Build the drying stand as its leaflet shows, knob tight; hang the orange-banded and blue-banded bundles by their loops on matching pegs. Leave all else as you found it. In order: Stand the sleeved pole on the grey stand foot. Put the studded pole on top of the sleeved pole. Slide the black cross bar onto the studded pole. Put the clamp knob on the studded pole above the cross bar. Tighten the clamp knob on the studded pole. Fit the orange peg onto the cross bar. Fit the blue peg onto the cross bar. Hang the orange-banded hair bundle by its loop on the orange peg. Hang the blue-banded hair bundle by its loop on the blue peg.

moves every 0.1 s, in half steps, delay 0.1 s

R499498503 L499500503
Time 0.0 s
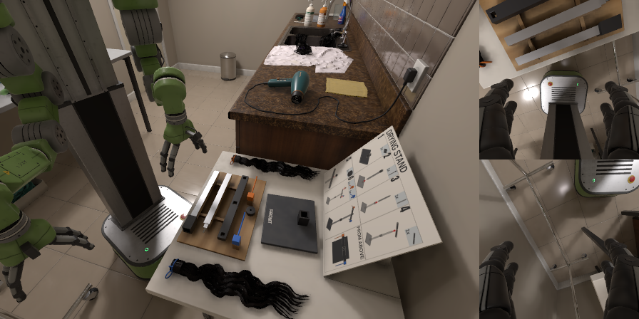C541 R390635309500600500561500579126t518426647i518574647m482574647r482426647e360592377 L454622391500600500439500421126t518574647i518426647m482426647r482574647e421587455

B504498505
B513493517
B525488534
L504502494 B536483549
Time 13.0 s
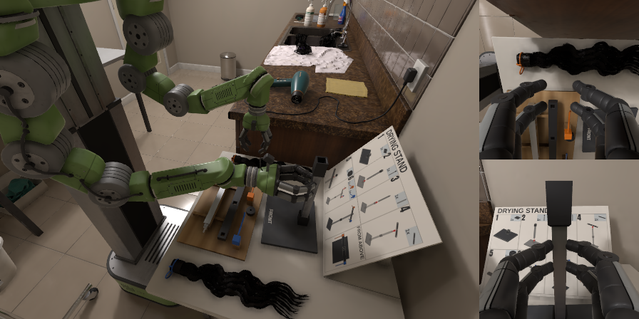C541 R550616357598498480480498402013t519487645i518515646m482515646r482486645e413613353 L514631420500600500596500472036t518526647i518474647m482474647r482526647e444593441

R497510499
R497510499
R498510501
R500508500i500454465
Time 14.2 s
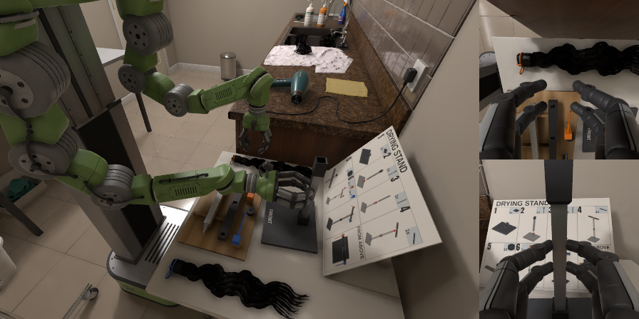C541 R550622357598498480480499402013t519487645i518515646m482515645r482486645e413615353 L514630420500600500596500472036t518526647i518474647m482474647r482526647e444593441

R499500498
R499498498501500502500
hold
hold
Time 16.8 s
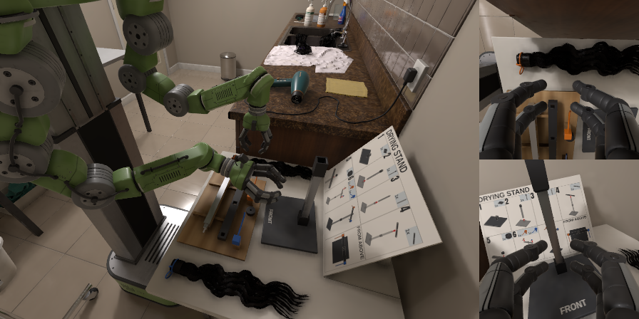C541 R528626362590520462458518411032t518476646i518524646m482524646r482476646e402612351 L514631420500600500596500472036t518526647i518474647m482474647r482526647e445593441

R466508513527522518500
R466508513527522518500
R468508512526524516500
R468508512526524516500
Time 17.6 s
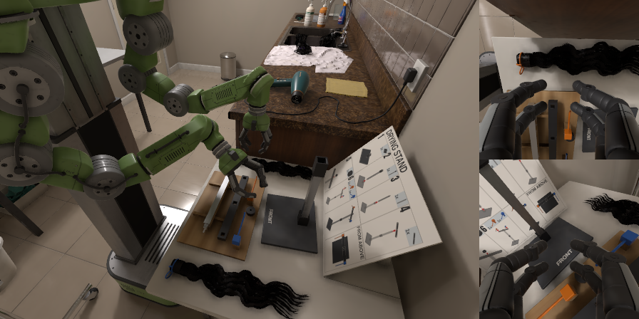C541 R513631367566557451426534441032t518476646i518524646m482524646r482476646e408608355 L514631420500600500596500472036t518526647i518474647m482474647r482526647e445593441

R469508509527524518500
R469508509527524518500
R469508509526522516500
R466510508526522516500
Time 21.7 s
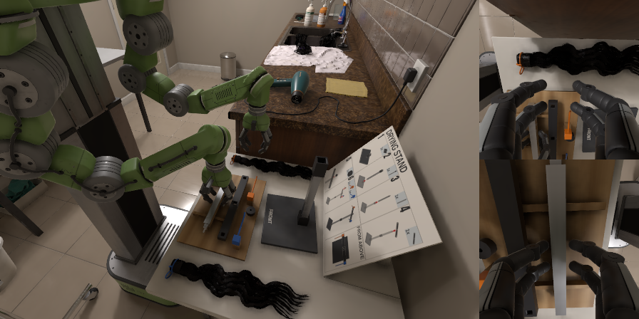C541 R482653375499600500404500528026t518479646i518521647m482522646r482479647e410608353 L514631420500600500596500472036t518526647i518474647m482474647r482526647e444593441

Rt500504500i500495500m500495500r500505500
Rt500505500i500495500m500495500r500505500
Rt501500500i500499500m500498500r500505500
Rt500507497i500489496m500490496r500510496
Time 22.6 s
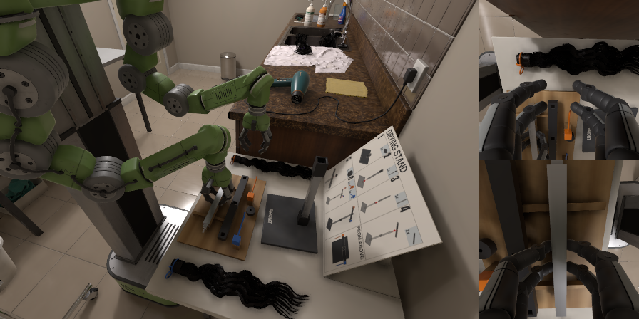C541 R482653375499600500404499527013t518486646i518515646m482515646r482486646e410608353 L514631420500600500596500472036t518526647i518474647m482474647r482526647e444593441

R514426497490492494500
R524420494483484489500
R533428494477480485500
R538438491474478484500
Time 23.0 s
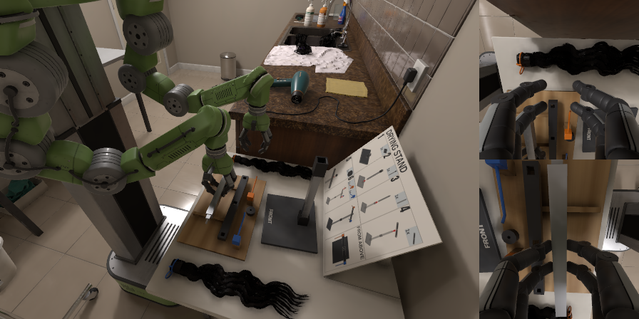C541 R485638374504600493402506521013t518486646i518515646m482515646r482486646e413600355 L514631420500600500596500472036t518526647i518474647m482474647r482526647e444593441

R538444491474478484500
R538444491474478484500
R538444491474478484500e511476512
R537446490474478484500
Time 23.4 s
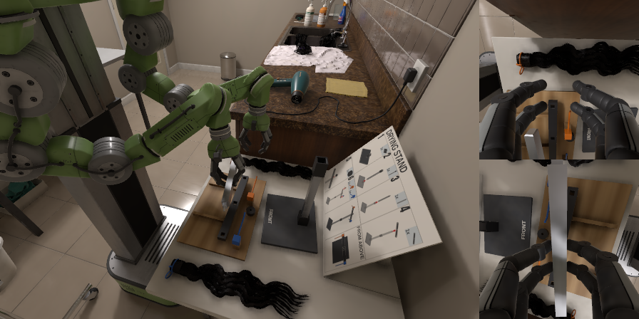C541 R494626372518595476402519502013t518486646i518515646m482515646r482486646e417594358 L514631420500600500596500472036t518526647i518474647m482474647r482526647e444593441

R537446490475478482500
R536446491475476482500
R537444492474476484500
R537444490474478484500
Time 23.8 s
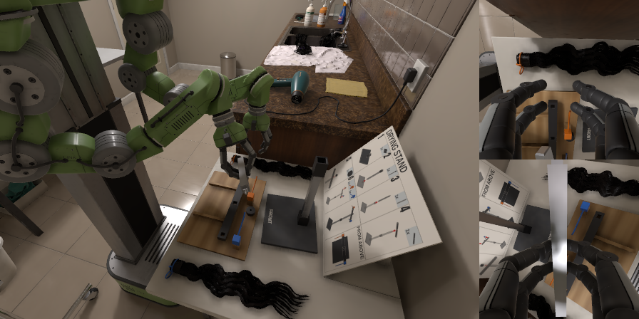C541 R503614370535586462407530480013t518486646i518515646m482515646r482486646e419591360 L514631420500600500596500473036t518526647i518474647m482474647r482526647e444593441

R537446490475478482500
R537446490475478482500
R537446490476478483500
R537448488474478484500
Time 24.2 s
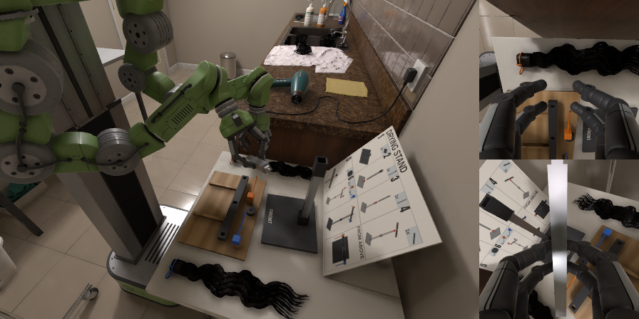C541 R513601367552572454416534459013t518486646i518515646m482515646r482486646e420591362 L514631420500600500596500472036t518526647i518474647m482474647r482526647e444593441

R537448488473478482500
R537446488475478482500
R537446488475476482500
R537446488474476484500
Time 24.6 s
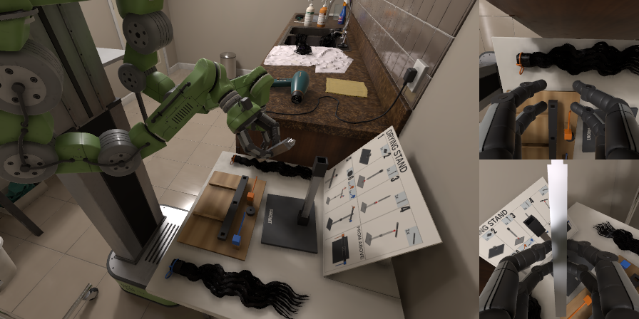C541 R522589364568556452428534439013t518486646i518515646m482515646r482486645e421592362 L514631420500600500596500472036t518526647i518474647m482474647r482526647e444593441

R537446488474478484500
R537446488475478482500
R537448488475476482500
R537448488475476482500
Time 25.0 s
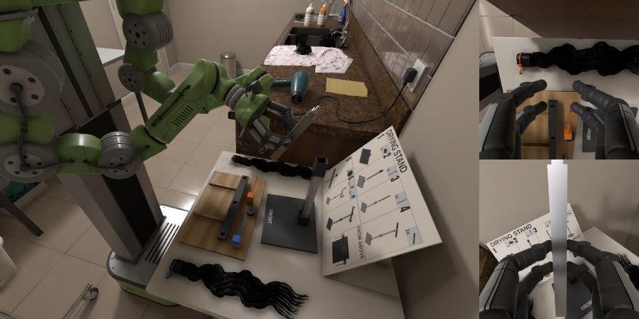C541 R531577362581538455444527422013t518486646i518515646m482515646r482486645e421593361 L514631420500600500596500472036t518526647i518474647m482474647r482526647e444593441

R537446485475478482500
R537446485474478484500
R537446485474476484500
R537448485475476482500
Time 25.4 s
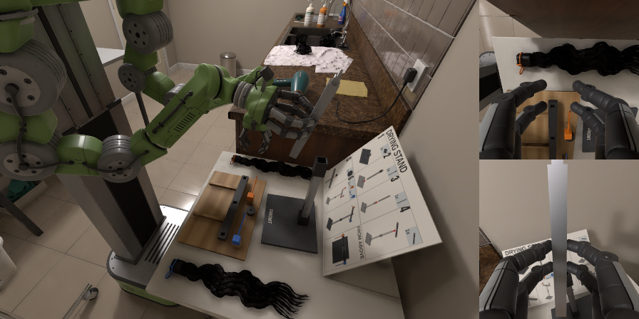C541 R541565359591519464461516409013t518486646i518515646m482515646r482486645e422594359 L514631420500600500596500472036t518526647i518474647m482474647r482526647e444593441

R534452487477478482500
R530464489479480486500
R520492492486486489500
R509518495493492495500
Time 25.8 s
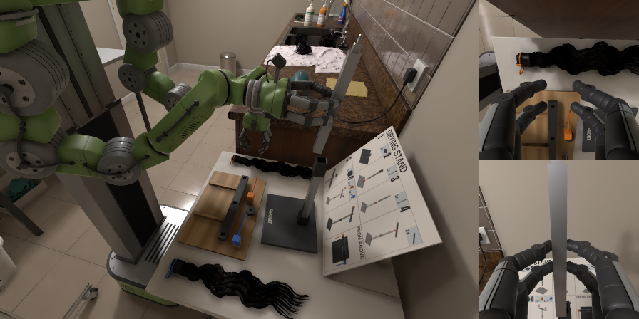C541 R549555357597503478478502403013t518486646i518515646m482515646r482486645e425594356 L514631420500600500596500472036t518526647i518474647m482474647r482526647e444593441

R501520497496496497500
hold
hold
hold
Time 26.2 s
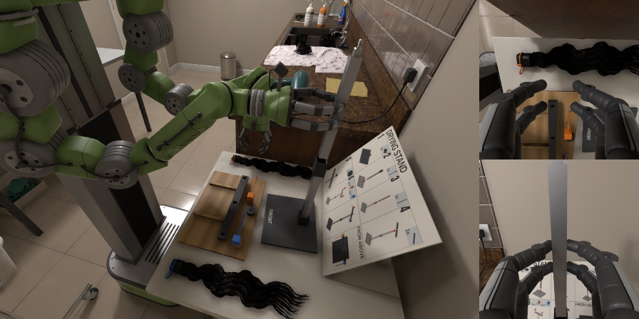C541 R550557357598500481481499402013t518486646i518515646m482515646r482486645e423596355 L514631420500600500596500472036t518526647i518474647m482474647r482526647e444593441

hold
R500504500
R500508500
R497508499501502497500
R497508499
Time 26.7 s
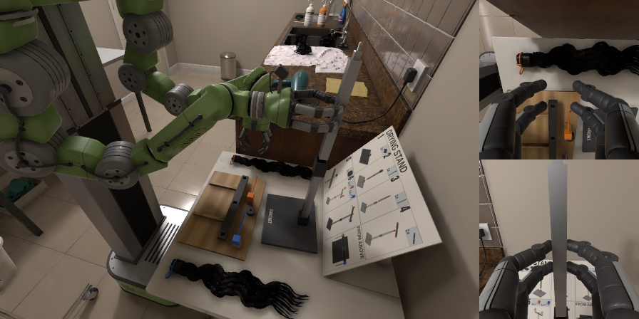C541 R551559356598499481481500402013t518486646i518515646m482515646r482486645e423596355 L514631420500600500596500472036t518526647i518474647m482474647r482526647e444593441

R497510499
R497510499
R497510499
R498510501
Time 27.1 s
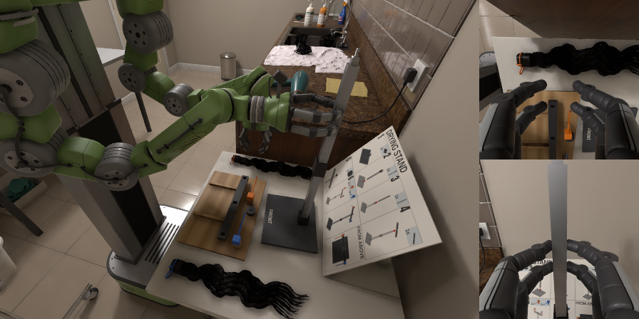C541 R551561356598499481481500402013t518486646i518515646m482515646r482486645e422598355 L514631420500600500596500472036t518526647i518474647m482474647r482526647e444593441

R498510501
R497510499
R497508499
R497508499
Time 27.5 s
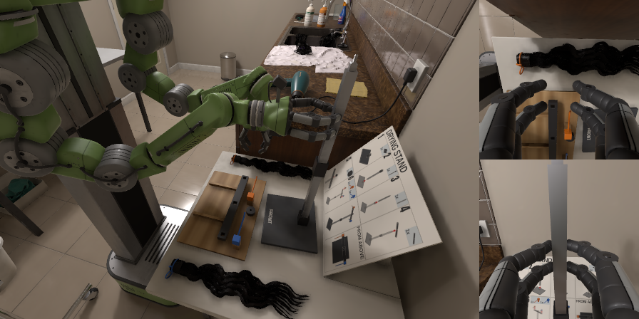C541 R551564356598499480480500402013t518486646i518515646m482515646r482486645e422599355 L514631420500600500596500472036t518526647i518474647m482474647r482526647e444593441

R498508501
R498510501
R497510499
R497510499
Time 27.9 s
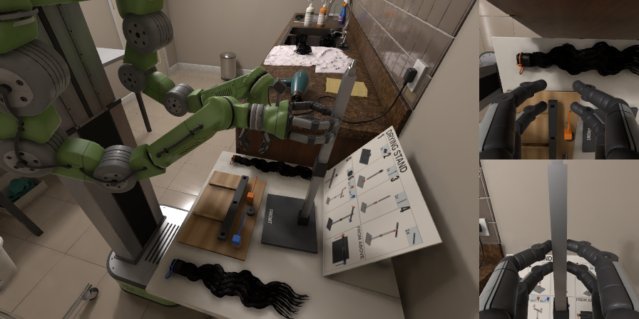C541 R551566356598499480480500402013t518486646i518515646m482515646r482486645e421599355 L514631420500600500596500472036t518526647i518474647m482474647r482526647e444593441

R497510499t500532480i501454465r501544469
R496508502
R497506499
R497506499
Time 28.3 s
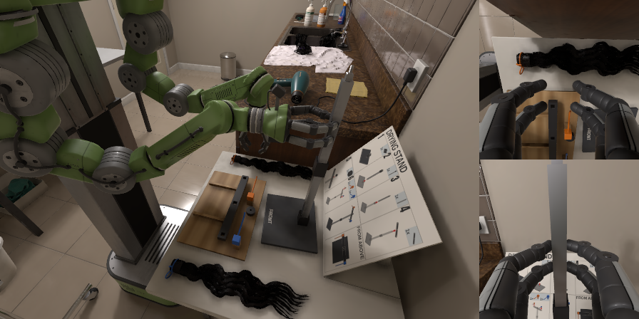C541 R551568357598499481481500402013t518486646i518515646m482515646r482486645e420600355 L514631420500600500596500472036t518526647i518474647m482474647r482526647e444593441

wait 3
Rt500518492i500473487m500474488r500525488 Lt500498500i500501500m500501500r500499500
Rt499500500i500499500m500499500r500501500
Rt500499500i500501500m500501500r500499500
Rt500499500i500501500m500501500r500499500
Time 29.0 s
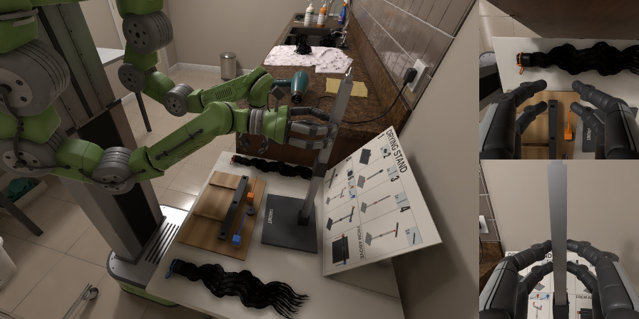C541 R551569356598499480480500402014t518485646i518516646m482516646r482485646e420601354 L514631420500600500596500472034t518525647i518475647m482475647r482525647e444593441

Rt500499499i500501499m500501499r500499499
Rt500498499i500501499m500502499r500498499
Rt500493500i500506500m500506500r500493500
Ri500507500m500507500r500492500
Ri500505501m500505501r500494501
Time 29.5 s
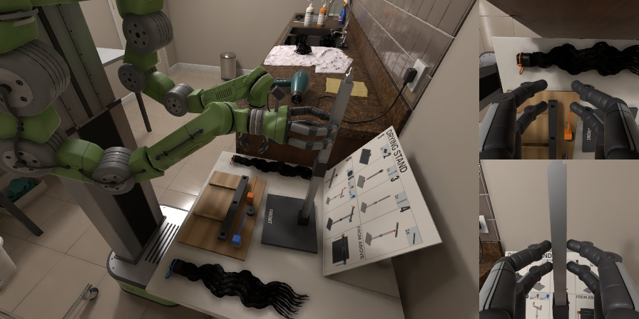C541 R551569356598499480480500402022t518481646i518519646m482519646r482482646e420601354 L514631420500600500596500472033t518524647i518475647m482475647r482525647e444593441

hold
R484500504
R459500508
R437506505505504502500
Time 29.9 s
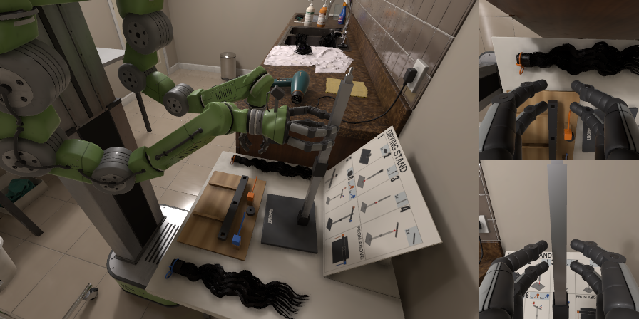C541 R550569357598499480480500402032t518477646i518524647m482524647r482476646e419601354 L514631420500600500596500472033t518524647i518475647m482475647r482525647e444593441

R428516499510512506500
R432526490514520509500
R450532481519526511500
R463534476522528511500
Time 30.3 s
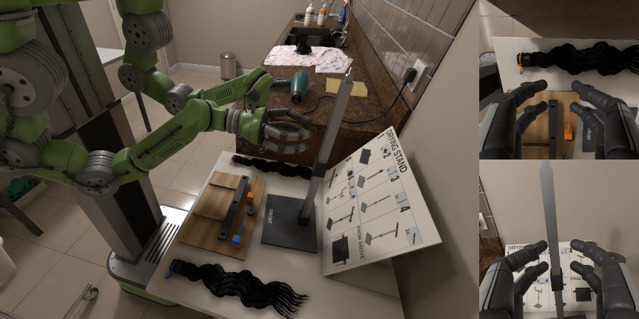C541 R535573356596504473473505404032t518476646i518524647m482524647r482475647e408603353 L514630420500600500596500472033t518524647i518475647m482475647r482525647e444593441

R467536474520530512500
R467536474521530514500
R465536475521528514500
R464536474520528512500
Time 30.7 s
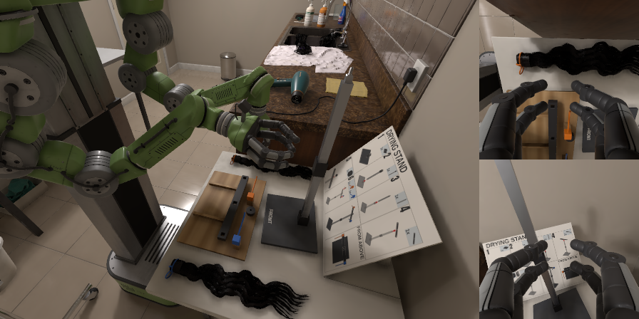C541 R528582350588518455453516414032t518476646i518524647m482524647r482476647e407603353 L514631420500600500596500472033t518524647i518475647m482475647r482525647e444593441

R464536474520530512500
R467536474521530514500
R467536474521528514500
R466536473521528514500
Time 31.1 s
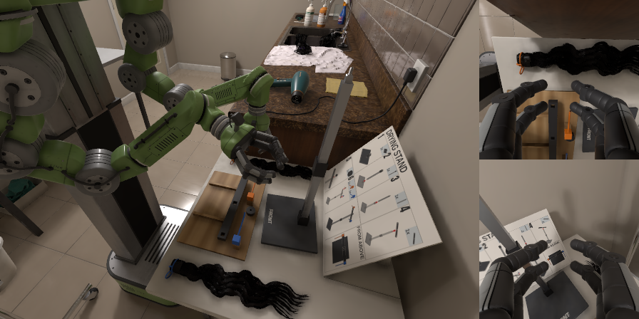C541 R520590344575534443434523428032t518476646i518524647m482524647r482476647e408601354 L514631420500600500596500472033t518524647i518475647m482475647r482525647e444593441

R466536473521528514500
R466536473520528512500
R466536473520528512500
R467536472521528514500
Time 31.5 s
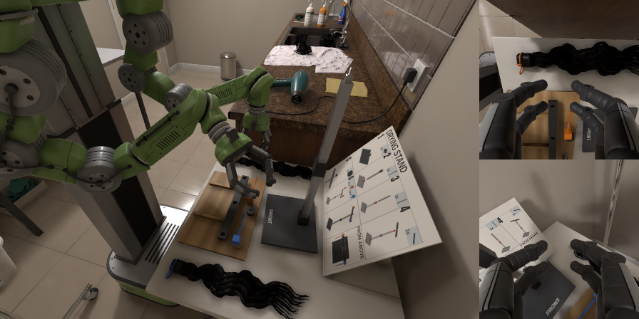C541 R512599338558550435419526447032t518476646i518524647m482524647r482476647e410600354 L514631420500600500596500472033t518524647i518475647m482475647r482525647e444593441

R468536474521528514500
R467536474521528514500 L494502488
R466534473520528512500 L485508463
R467536472520528512500 L476514436
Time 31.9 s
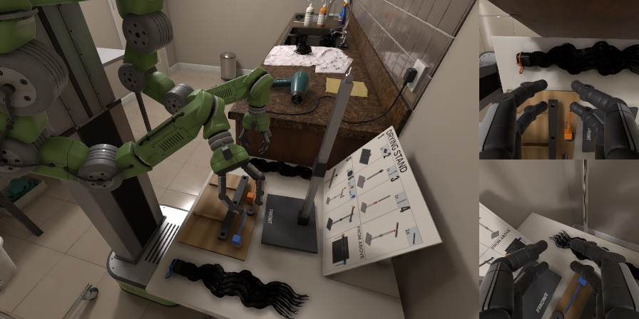C541 R505608332539565434408524469032t518476646i518524647m482524647r482476647e412598354 L514631419500600500596500473033t518524647i518475647m482475647r482525647e444593441

R467536472521528514500 L468518415
R467536470521528514500 L464522404
R467536470520526512500 L463524402
R467536472520526512500 L463524402
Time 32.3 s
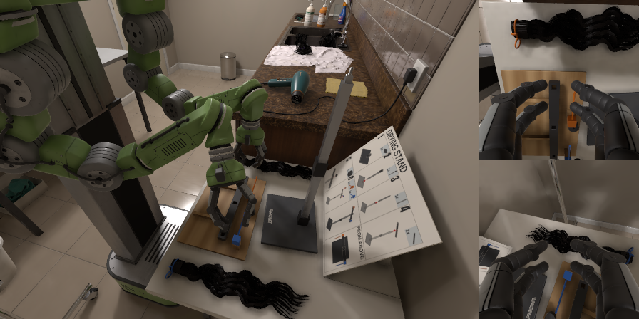C541 R497617326518577439402518493032t518476646i518524647m482524647r482476647e415596353 L508635402500600501596500472033t518524647i518475647m482475647r482525647e444597437

R466538473520528512500 L464522404
R468534474520526512500 L466520407
R471532474519524511500 L469518413
R473526478514520511500 L473516426
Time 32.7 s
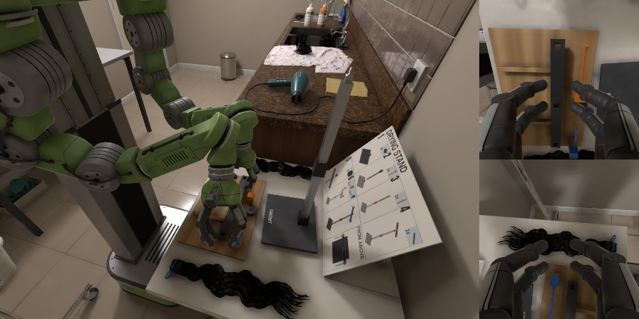C541 R489625320499587450401508515032t518476646i518524647m482524647r482476647e416594351 L500640381500600501596500473033t518524647i518475647m482475647r482525647e446601430

R478520484511516508500 L478512444
R486512491506510504500 L484508465
R495504498503504501500 L493502486
hold
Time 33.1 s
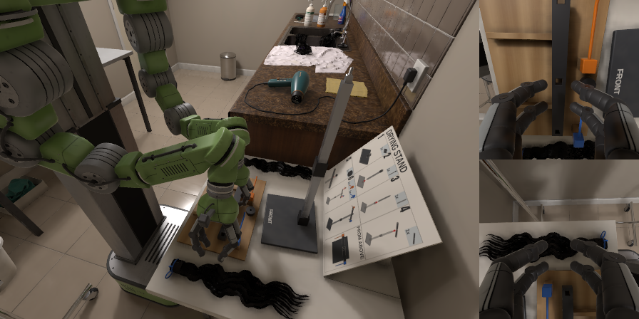C541 R485630316489590459404501527032t518476646i518524647m482524647r482476647e418593349 L495644368500600501596500473033t518524647i518475647m482475647r482525647e447603423

hold
R498498501
hold
hold
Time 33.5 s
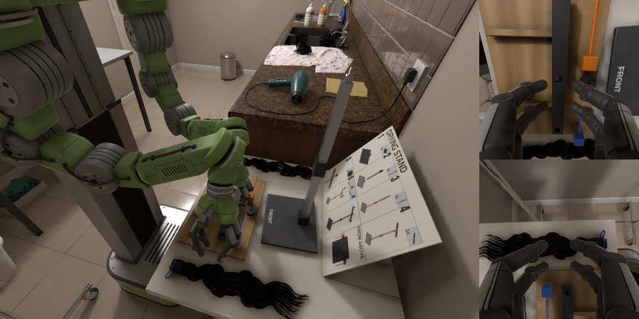C541 R485630316489591459404500528032t518476646i518524647m482524647r482476647e418593349 L495643367500600500596500473033t518524647i518475647m482475647r482525647e447603423

L499498503
hold
hold
hold
L498512501
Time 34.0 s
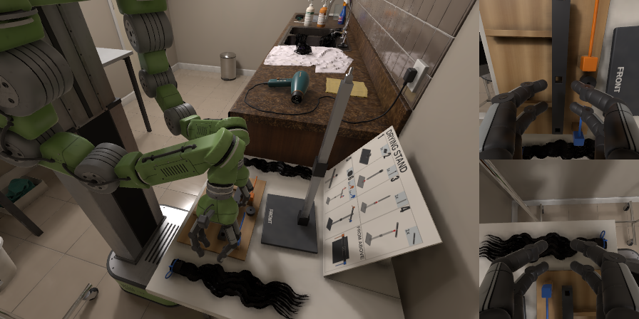C541 R485630316489591459404500527032t518476646i518524647m482524647r482476647e418593349 L495643368500600500596500472033t518524647i518475647m482475647r482525647e447603423

L497526504
L497534504
L499538503
L498532501
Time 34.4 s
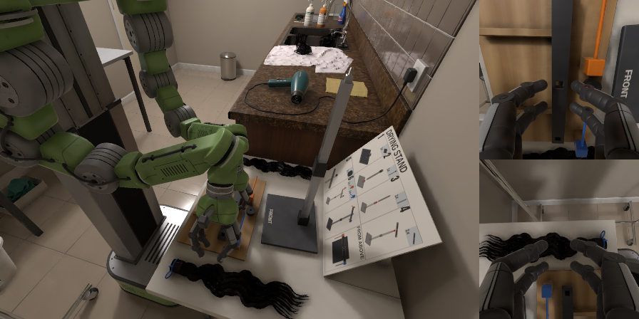C541 R485630316489591459404500527032t518476646i518524647m482524647r482476647e418593349 L495650368500600500596500472033t518524647i518475647m482475647r482525647e447605424

L498524501
L499512503
hold
hold
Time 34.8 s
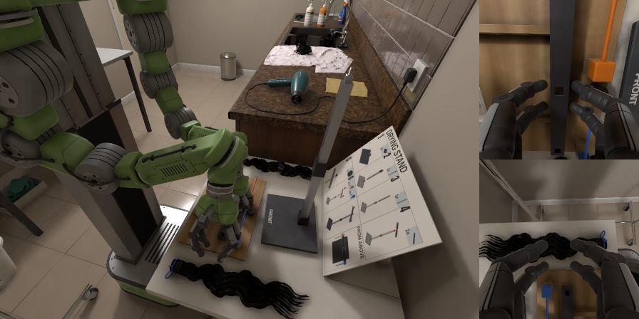C541 R485630316489591459404500527032t518476646i518524647m482524647r482476647e418593349 L495654368500600500596500473033t518524647i518475647m482475647r482525647e446608425

hold
Lt500495500i500505500m500505500r500495500
hold
Lt500495500i500506500m500506500r500494500
Lt500495500i500506500m500506500r500494500
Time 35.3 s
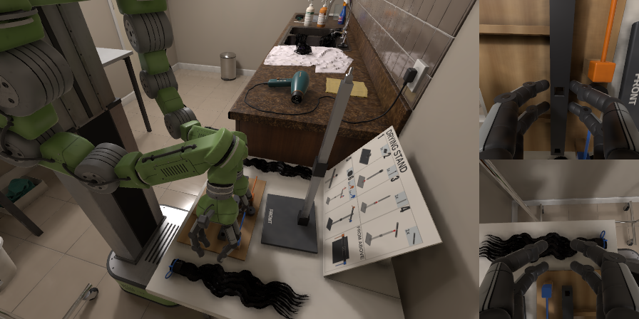C541 R485630316489591459404500527032t518476646i518524647m482524647r482476647e418593349 L495654368500600500596500473025t518520647i518479647m482479647r482521647e446608425

Lt500499500i500506500m500506500r500494500
Lt500493497i500510496m500510496r500490496
L498500501t500479490i500529485m500529485r500471485
Lt500467481i500544471m500544471r500456471
Lt500465479i500547467m500547467r500453467
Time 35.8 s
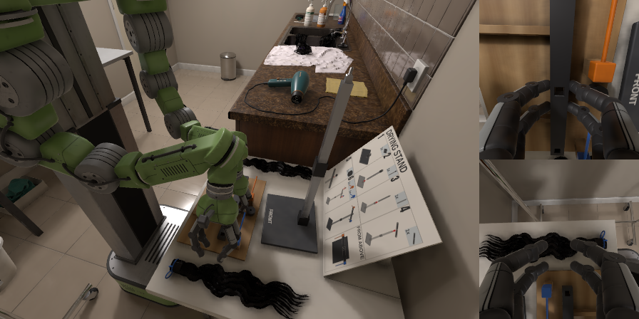C541 R485630316489591459404500527032t518476646i518524647m482524647r482476647e418593349 L495654368500600500596500473020t518518646i518482647m482482647r482518647e446608425

Li500546468m500546468
Lr500454468
hold
hold
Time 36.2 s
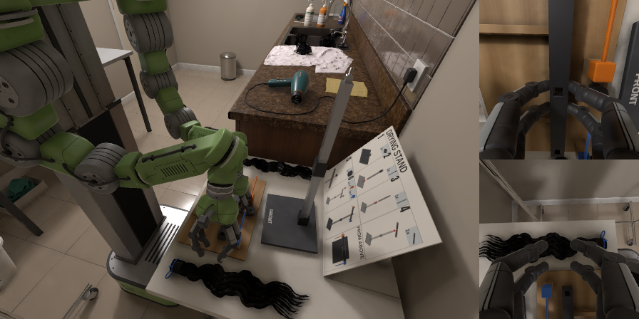C541 R485630316489591459404500527032t518476646i518524647m482524647r482476647e418593349 L495654368500600500596500473019t518517645i518482646m482482646r482517646e446608425

R498496501 L498496501
R498488501e502488499 L498488501e500490500
R498478501e502478499 L498476501e500478500
R498466501e502468499 L500466500e502466499
R499458503e503460501 L498456501e502460499
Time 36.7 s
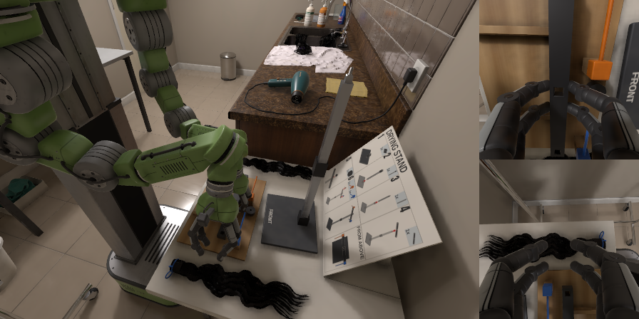C541 R485628316489591459404500527032t518476646i518524647m482524647r482476647e418591349 L495651368500600500596500473019t518517645i518482646m482482646r482517646e446605425

R499448503e504452500 L498446501e502454499
R498448501e502452499 L498446501e502454499
R498454501e502456499 L498454501e502456499
R498458501e502458499 L499458503e500458500
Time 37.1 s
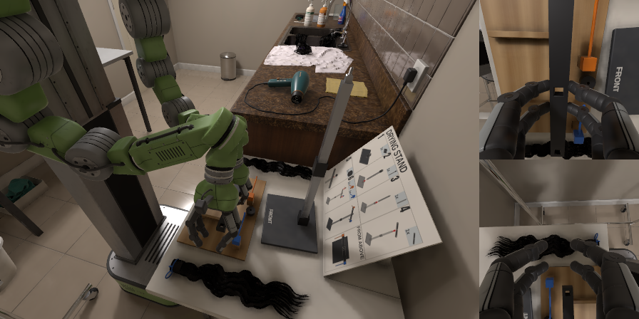C541 R485617316489591459404500527032t518476646i518524647m482524647r482476647e418581349 L495641368500600500596500473019t518517645i518482646m482482646r482517646e446596425

R498454501e502456499 L499456503e500456500
R498454501e502456499 L498454501e500454500
R498454501e502456499 L498454501e502456499
R498456501e502456499 L498456501e502458499
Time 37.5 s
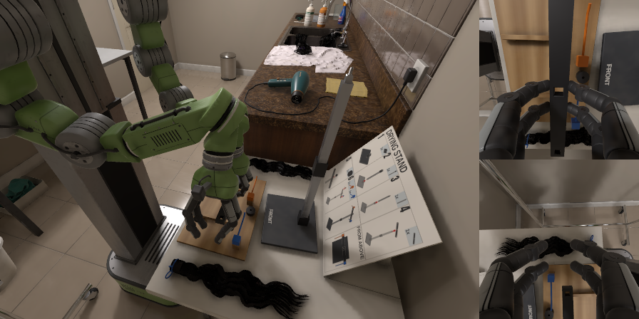C541 R485608316489591459404500527032t518476646i518524647m482524647r482476647e418571349 L495631368500600500596500473019t518517645i518482646m482482646r482517646e446586425

R498458501e502458499 L498456501e500458500
R498458501e502458499 L498458501e500458500
R499458503e502460499 L498460501e500458500
R497456504e502458499 L498458501e502458499
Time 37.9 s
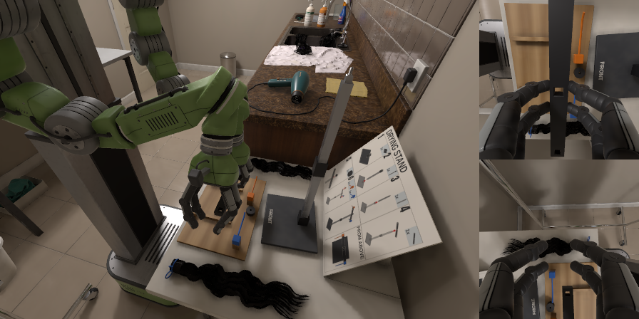C541 R485598316489591459404500527032t518476646i518524647m482524647r482476647e418562349 L495622368500600500596500473019t518517645i518482646m482482646r482517646e446577425

R498456501e502458499 L498456501e502458499
R498458501e502460499 L499456503e500458500
R498458501e502460499 L499458503e500458500
R498462501e502460499 L498462501e500460500
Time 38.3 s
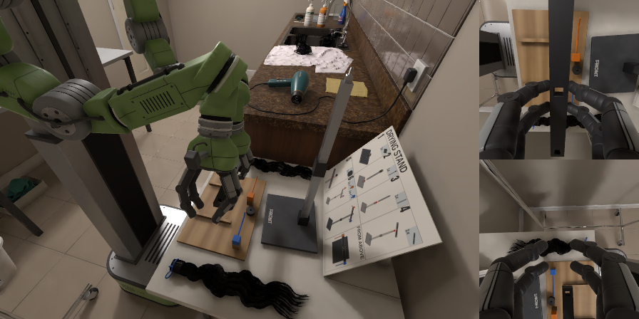C541 R485589316489591459404500527032t518476646i518524647m482524647r482476647e418553349 L495613368500600500596500473019t518517645i518482646m482482646r482517646e446568425

R498468501e500466500 L498468501e500464500
R496478502e500476500 L498478501e500474500
Le498486501
hold
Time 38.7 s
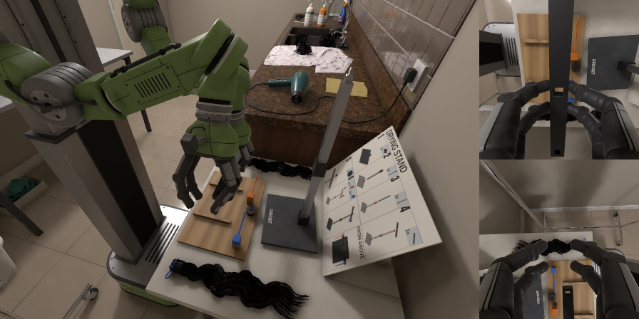C541 R485582316489591459404501528032t518476646i518524647m482524647r482476647e418545349 L495606368500600500596500473019t518517645i518482646m482482646r482517646e446560425

R499498503 L498496501
hold
hold
L510474506
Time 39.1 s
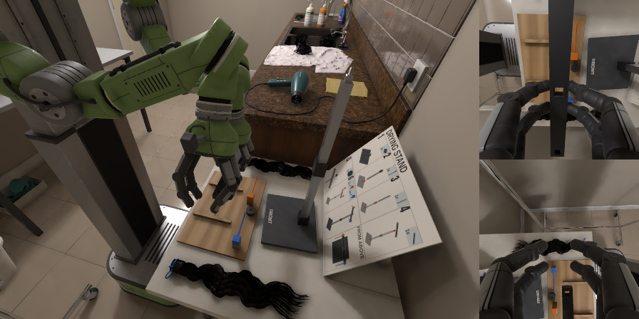C541 R485582316489591459404500527032t518476646i518524647m482524647r482476647e418545349 L495606368500600500596500473019t518517645i518482646m482482646r482517646e446559425

L523446513
L535422516500498500500
L543408514500496500500t500467481i500547467r500455469
L548402511500496500500
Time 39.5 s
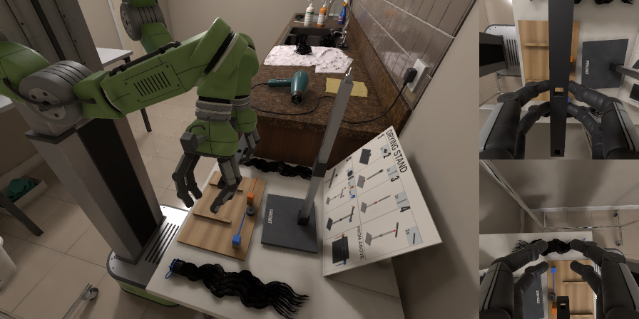C541 R485582316489591459404500527032t518476646i518524647m482524647r482476647e418545349 L500596370500600500596500473019t518517645i518482646m482482646r482517646e449555424

L551402507500496500500
L552404500
L554404495502498499500
L555406490502496499500
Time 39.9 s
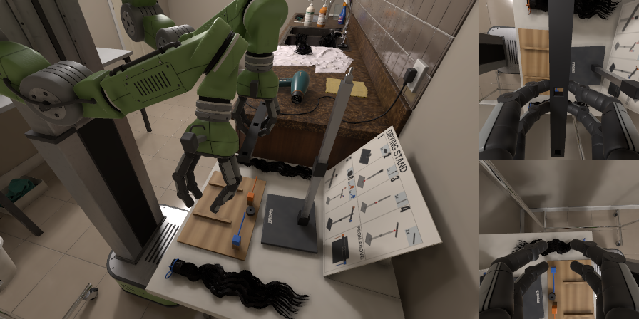C541 R485582316489591459404500527032t518476646i518524647m482524647r482476647e418545349 L511575371500600499597500476019t518517645i518482646m482482646r482517646e457540419

L557408484
L559412479500498500500
L560414476499496498500
L560416469
